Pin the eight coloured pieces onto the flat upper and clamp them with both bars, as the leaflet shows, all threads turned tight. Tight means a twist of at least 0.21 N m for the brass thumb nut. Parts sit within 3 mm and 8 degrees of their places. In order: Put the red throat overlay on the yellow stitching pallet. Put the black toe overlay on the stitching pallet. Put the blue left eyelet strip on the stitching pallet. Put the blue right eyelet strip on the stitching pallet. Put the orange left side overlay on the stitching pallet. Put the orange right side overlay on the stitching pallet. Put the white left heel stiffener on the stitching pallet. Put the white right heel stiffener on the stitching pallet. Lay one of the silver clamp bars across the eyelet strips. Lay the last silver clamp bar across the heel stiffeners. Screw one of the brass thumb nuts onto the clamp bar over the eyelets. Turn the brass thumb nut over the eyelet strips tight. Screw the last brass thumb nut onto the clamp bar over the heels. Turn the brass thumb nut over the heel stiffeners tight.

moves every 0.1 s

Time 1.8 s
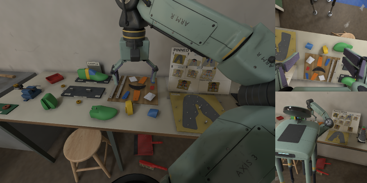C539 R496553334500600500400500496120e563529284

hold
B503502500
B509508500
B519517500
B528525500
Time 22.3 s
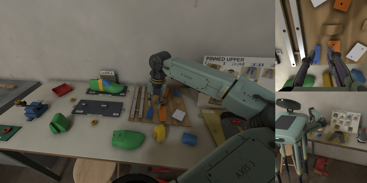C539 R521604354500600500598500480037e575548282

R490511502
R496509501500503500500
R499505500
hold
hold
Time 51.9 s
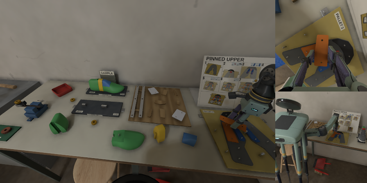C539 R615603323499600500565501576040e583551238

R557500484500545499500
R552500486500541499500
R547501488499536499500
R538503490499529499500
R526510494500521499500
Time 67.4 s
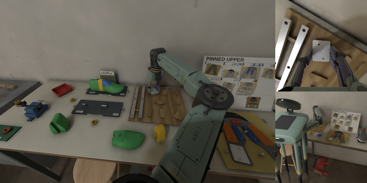C539 R527612396500600500593500537053e558559311

R500494500
R501482499
R510475491
R525479478500502499500
R539487466500503500500
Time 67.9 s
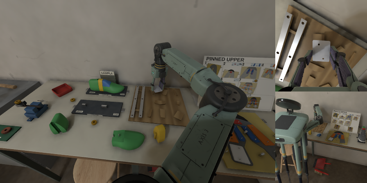C539 R534604390501600501594499535052e561555307

R547494458500503501500
R551499454499503501500
R552500453499503500500
R552500453499503500500
R553500453499503500500
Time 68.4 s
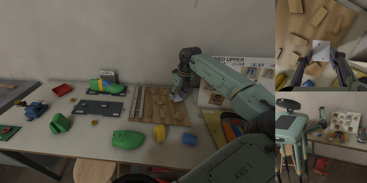C539 R560603366500600501595500530052e578554280

R553501453499503500500e519507450
R552501454499503500500
R552501453499503500500
R552500454499503500500
R553500453500503500500
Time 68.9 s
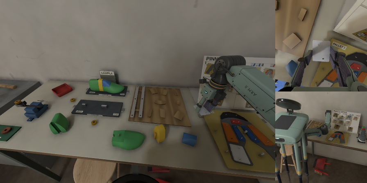C539 R587603341500600500597500525052e585557254

R553500452500503500500
R552500453499503499500
R553500453499503499500
R552500454500503500500
R552500453500503500500
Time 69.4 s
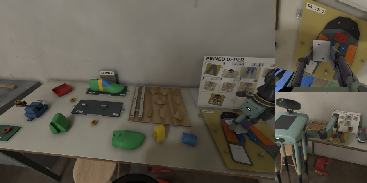C539 R615603316499600501598501519052e585559234

R552500454499503499500
R552501454499503499500
R548501457500503500500
R543500461500503500500
R534505470499502499500
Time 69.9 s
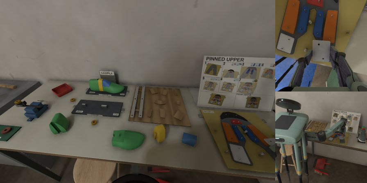C539 R639603293499600501599501514052e583560225

R522514481
R511518491500501499500
R504513497
R501508500
hold
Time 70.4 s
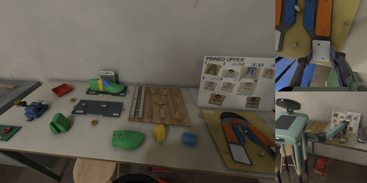C539 R644609290500600500599500513052e584563224

R500503501
hold
hold
hold
R499502499
R499504499499500500500
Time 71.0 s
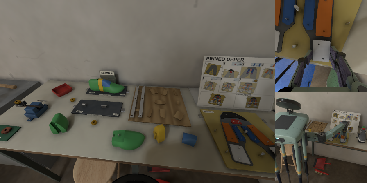C539 R644610290500600500599500513052e584564223

R500506499
R500505500
R500505500
R500504500
hold
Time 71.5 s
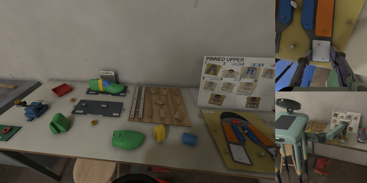C539 R644613289500600500599500513052e584565223

R500501500
hold
hold
R500501500500500500510
R500501500500500500506
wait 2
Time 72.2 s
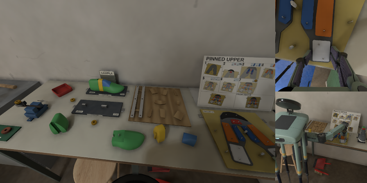C539 R644613289500600500599500513058e584565223

R500494500
R499482501
R490474506
R474476516500501500500
R458484526500503500500
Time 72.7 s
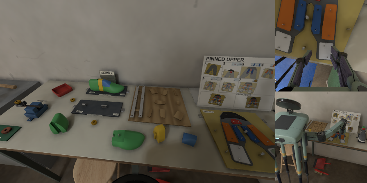C539 R637604294500600500599500512059e583561224

R447493532500503500500
R440498536500503500500
R440500537500503501500
R440500537500503501500
R440501537500503501500
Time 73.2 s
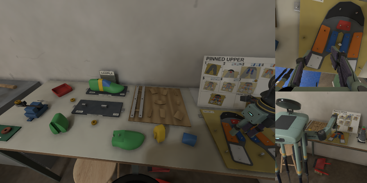C539 R606603312501600499600499506059e583558226

R439501538501503501500
R438500538501503501500
R438500538500503501500
R440500537500503501500
R440500537500503501500
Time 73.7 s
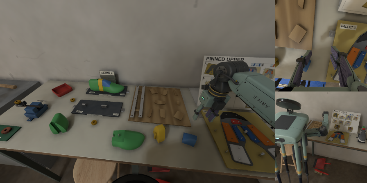C539 R574603332500600499600500501059e584553241

R440500537501503501500
R439500538501503501500
R439501537500503500500
R439500537500503500500
R440500536501503501500e484496553
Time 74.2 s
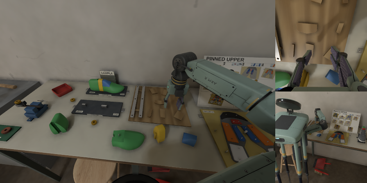C539 R542603352501600499600499495059e580548267

R441500536501503501500e480497553
R442500536501503500500e476496552
R445499534501503500500
R448500531501503501500
R458501526
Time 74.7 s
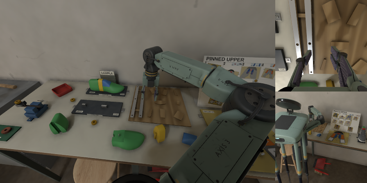C539 R514603370500600499599500489059e567546294

R467502520500502500500
R479505513
R490508507
R499508502
hold
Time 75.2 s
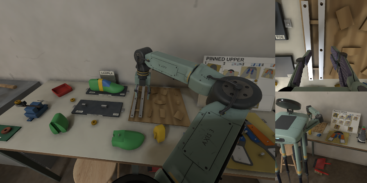C539 R506606374500600499599500488059e561547303

hold
hold
R500502500501500500475
R500504501
R500505501
R500505501
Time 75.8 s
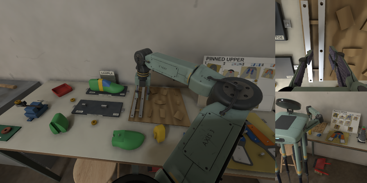C539 R506607375500600500599500488044e561548303

R501505500
R501505500
R501507500
R500508500
R500507500
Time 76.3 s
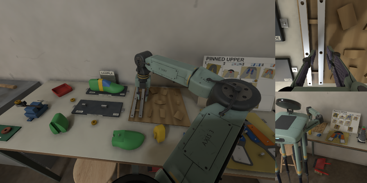C539 R507610375500600500599500488034e562549303

R500505500
hold
hold
hold
R500500500500500500467
hold
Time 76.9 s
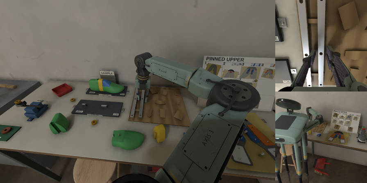C539 R507612375500600500599500488034e562550303

hold
hold
hold
hold
hold
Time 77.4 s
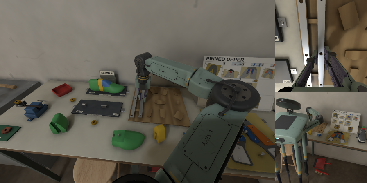C539 R507612375500600500599500488018e562550303

hold
R500493500
R501482500500501501500
R508475497500509501500
R521475491500522500500e510493484
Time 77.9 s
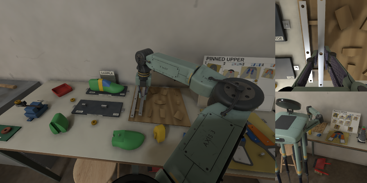C539 R508606374500600500599500483018e562547301

R534482485500535500500e519500476
R544492482500544500500e522499469
R552498478499547500500
R557500475499544500500e525504458
R561500472500538500500e526510456
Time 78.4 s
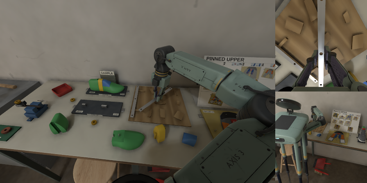C539 R531601364500600501561501421018e574546284

R560501472500530500500e521507455
R561500471499524500500
R560499470499519500500
R562499470499515500500
R560500470500511500500
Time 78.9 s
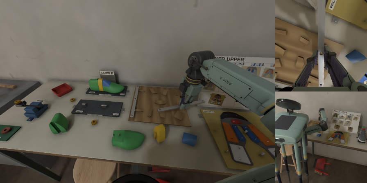C539 R563601349499600501523501403018e582549260

R560501470500510499500
R561500469500509499500
R561500470499509500500
R561500470499509500500
R560500470500509499500
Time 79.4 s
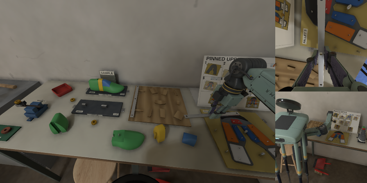C539 R595601332499600500506500400018e583551243

R559500470500509499500
R554500473500508499500
R548500477500507499500
R539503481500506499500
R527508487500504499500
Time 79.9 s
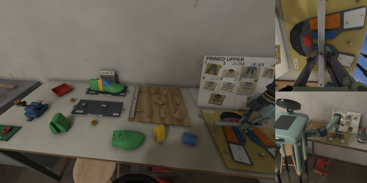C539 R622602319499600501492501400018e584553237

R516511492
R507510497499501500500
R501506500
R499503501500500500500
hold
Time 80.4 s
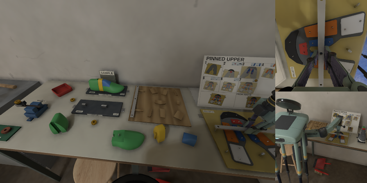C539 R626606317500600500490500401018e584555237

R500501500
hold
hold
hold
R500502500
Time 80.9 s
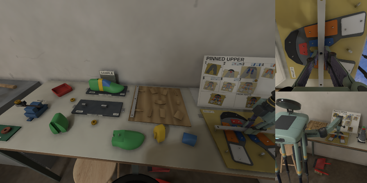C539 R626606317500600500490500400018e584555237

R500506500
R500508500
R500507500
R500507500
R500507500
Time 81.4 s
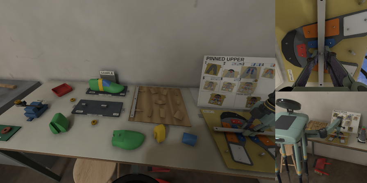C539 R626610317500600500490500400018e585557236

R500506500
R500505500
hold
hold
R500501500500500500510
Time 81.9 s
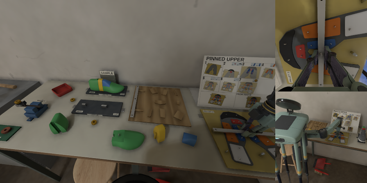C539 R626612317500600500490500400018e585558236

R500501500500500500508
hold
hold
R500500499
R499490500
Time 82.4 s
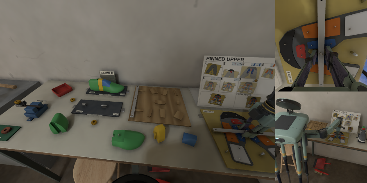C539 R626612317500600500490500400026e585558236

R496479502500498500500
R481476509500493500500
R463482516500488500500
R448490523500483500500
R441496526500480500500
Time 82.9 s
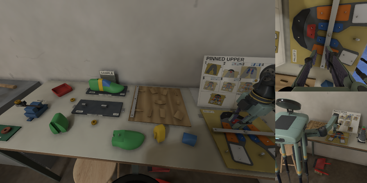C539 R609602324500600500510500400026e584553237

R436500528500478500500
R436500528500478500500
R437500528500479501500
R437500528500479501500
R436500528500478501500
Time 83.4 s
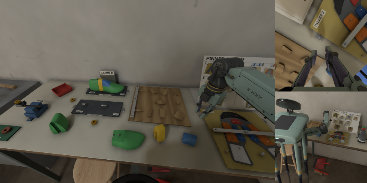C539 R576603339501600500547500412026e583551248

R437500528500478501500
R436500528500478501500
R437500528500479500500
R437500527500479500500
R435500528500478501500
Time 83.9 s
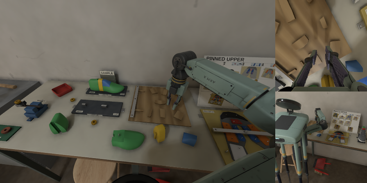C539 R542603354501600500578499437026e580549269

R436500528500478501500
R437500528501479501500
R437500528501479500500
R440500526501480500500
R447500523500482500500
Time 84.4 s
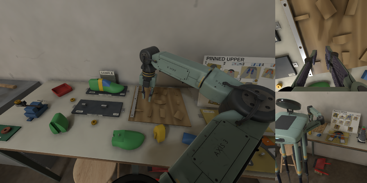C539 R510603368501600500596499471026e567549295

R454500520500484501500
R464502516501488501500
R472504512501491501500
R486506507501495500500
R495508503
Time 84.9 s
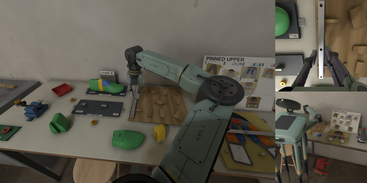C539 R495604375500600500599500488026e557550309

R500506500
hold
hold
hold
R500503500500500500508
R500506500
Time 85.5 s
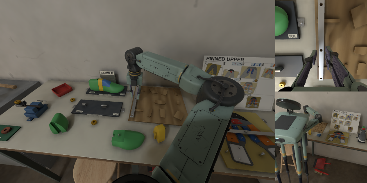C539 R495606375500600500599500487027e557551309

R500508501
R500508501
R500508500
R500509499
R501507500
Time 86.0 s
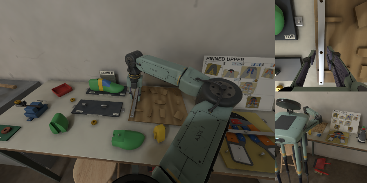C539 R495610375500600500599500488034e558553309

R500505500
R500502500
hold
hold
R500500500500500500466
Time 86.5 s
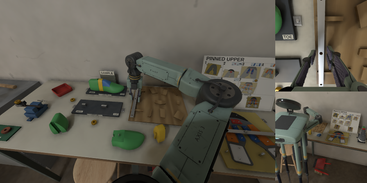C539 R495611375500600500599500487034e558553309

hold
hold
hold
hold
hold
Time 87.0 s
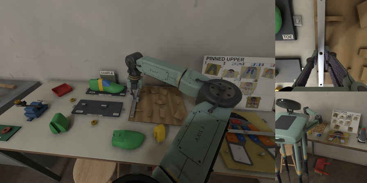C539 R495612375500600500599500488018e558553309

hold
hold
R500493500
R501482500
R510474497500506500500e504491493
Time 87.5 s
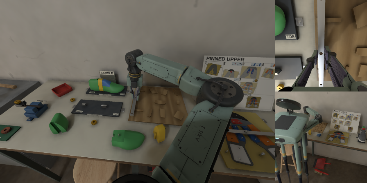C539 R496607375500600500599500487018e558552309

R525475491500516500500
R541483485500528501500
R554492479499537501500
R562498477499542500500
R565500476499543500500
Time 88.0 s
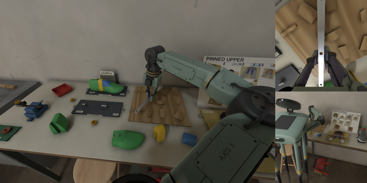C539 R521601365499600500575501433018e569547292

R564500475499542500500
R563500473499540500500e523506454
R564500471500537499500e522512454
R562500470500532499500
R560499468499526499500
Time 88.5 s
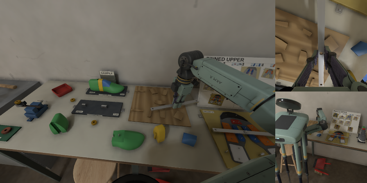C539 R554601350500600501517501402018e580549266

R558499464499522500500
R558500462500518500500
R556500460500514500500
R554500459499509499500
R553500456499505499500
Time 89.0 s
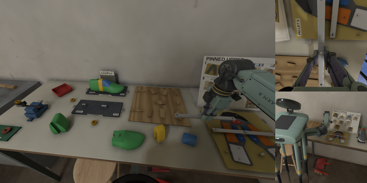C539 R583601329500600500491500400018e583549241

R552500455
R552500454500501500500
R552500454e493502465
R550499455e493502471
R546499458
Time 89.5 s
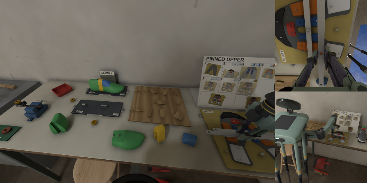C539 R610601305499600500490500401018e580552222

R541500462
R533503470
R524508478
R514511488
R506510496
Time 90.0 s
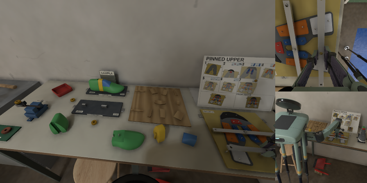C539 R623605293500600500490500401018e579555215

R501507500
hold
R500501500
R500501500
hold
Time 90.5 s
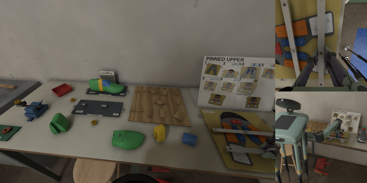C539 R623606293500600500490500401018e579556214

hold
hold
R500502500
R499505499
R499508499
R500508500
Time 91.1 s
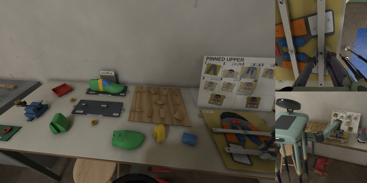C539 R623609292500600500490500401018e579557214

R500507500
R500507500
R500506500
R500505500
R500503500
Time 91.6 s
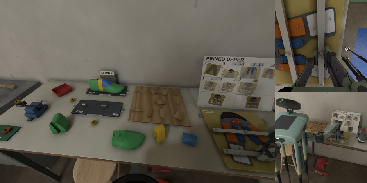C539 R623612293500600500490500401018e579559214

hold
hold
R500501500500500500526
hold
hold
